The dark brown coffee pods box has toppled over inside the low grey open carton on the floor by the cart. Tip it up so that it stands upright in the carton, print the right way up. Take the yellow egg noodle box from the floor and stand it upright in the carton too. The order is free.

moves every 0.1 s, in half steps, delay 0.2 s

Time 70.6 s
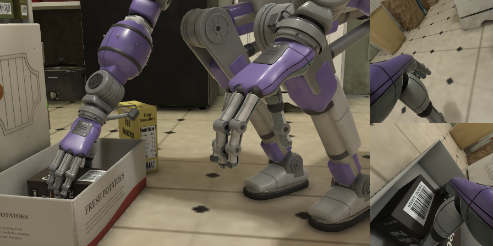C513 R436584480473596506478500402096t515484621i521611621m504601625r487601621e481477533 L520539391500600500583500556096t515512623i521394624m504394625r487393622e611466411

Rt501527506r501497501
R500502500t501524505m500494500
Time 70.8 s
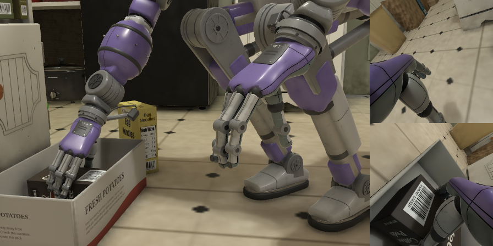C513 R436584480473596506478500402096t514482621i521610622m504602626r487602621e481477534 L520539391500600500583500556096t515512623i521394624m504394625r487393622e611466411

R497494497500502500500m501493501r501496501
R498484496500506500500
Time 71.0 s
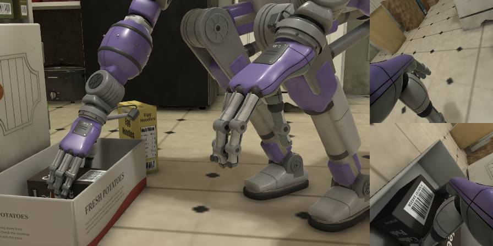C513 R436584481473596506478500402096t514487622i521608623m504602625r487602622e480477534 L520539391500600500583500556096t515512623i521394624m504394625r487393622e611466411

R498480496498514501500e472480521
R502484499500522500500t499519504i500488504m500492501r500496501e474482516
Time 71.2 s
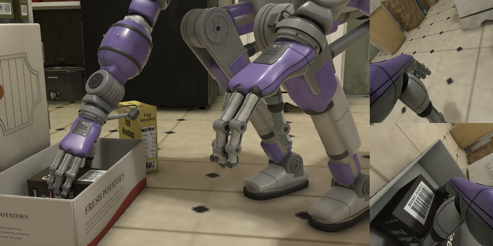C513 R436583481473596507478500403096t515488623i521608622m504602625r488602622e480476534 L520539391500600500583500556096t515512623i521394624m504394625r487393622e611466411

R500486496498530501500e481488506
R500490496500536500500e491496500
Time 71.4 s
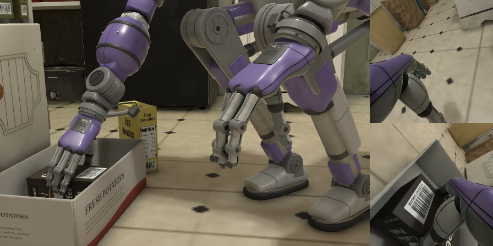C513 R436581480473596508473500404096t516488623i521608622m505602626r488602622e477474536 L520539391500600500583500556096t515512623i521394624m504394625r487393622e611466411

R499492498500540500500
R498496496500540500500
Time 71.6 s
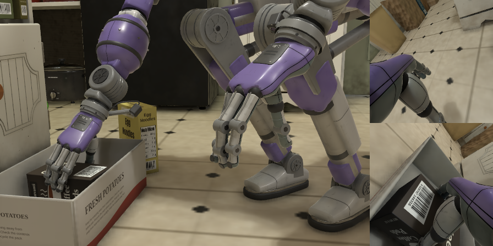C513 R436580480474596510464500407096t515487623i521609623m504602626r488602622e475473537 L520539391500600500583500556096t515512623i521394624m504394625r487393622e611466411

R498498496500540500500
R498500496500540500500
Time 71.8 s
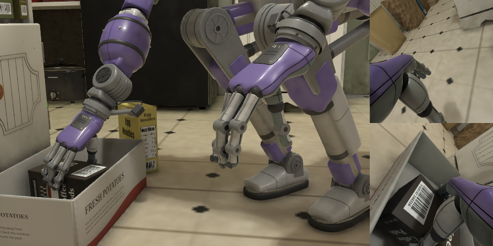C513 R436579480476596513451500413096t515487622i521608623m504602626r488602622e475473537 L520539391500600500583500556096t515512623i521394624m504394625r487393622e611466411

R500500496500540500500
R498498496500540500500
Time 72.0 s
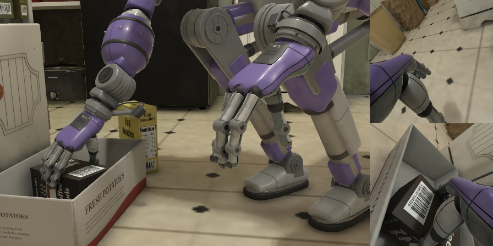C513 R436579480478596517439500421096t515487622i521608623m504602626r488602622e476474536 L520539391500600500583500556096t515512623i521394624m504394625r487393622e611466411

R497498497500540500500
R497500497500540500500e512514473
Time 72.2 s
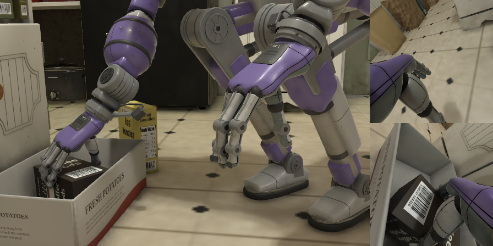C513 R436579479481596519428500430096t515487622i521608623m504602626r488602622e479476534 L520539391500600500583500556096t515512623i521394624m504394625r487393622e611466411

R497500497503540501500
R496498495503540501500t498520504m500493500
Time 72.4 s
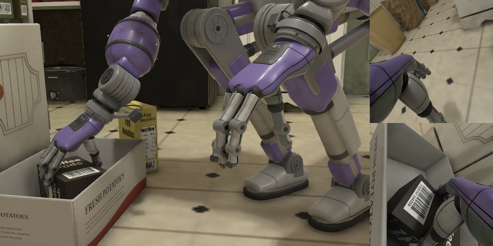C513 R436579479484596522419500442096t515487622i521608623m504602626r488602622e480478532 L520539391500600500583500556096t515512623i521394624m504394625r487393622e611466411

R497498497500540500500
R497498499500540500500
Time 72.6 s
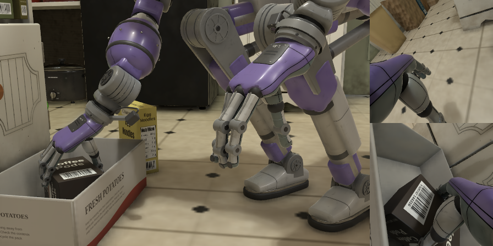C513 R435580479488596524411500454096t515487622i521608623m504602626r488602622e482479529 L520539391500600500583500556096t515512623i521394624m504394625r487393622e611466411

R497498497501542502500
R497500497501540502500
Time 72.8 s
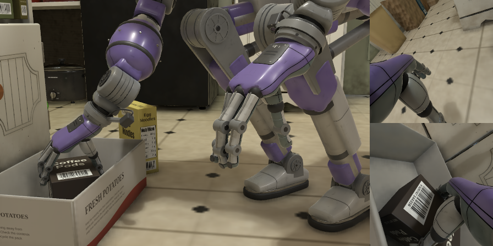C513 R435579479491596526406500467096t515487623i521608623m504602626r488602622e483480525 L520539391500600500583500556096t515512623i521394624m504394625r487393622e611466411

R497502497500540500500
R496504500500540500500
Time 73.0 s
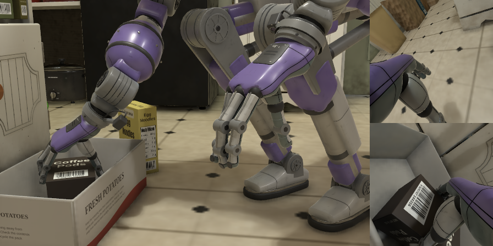C513 R435579479495596527402500481096t514487622i521608623m504602626r488602622e485482522 L520539391500600500583500556096t515512623i521394624m504394625r487393622e611466411

R497504499500538500500
R497504499502532499500
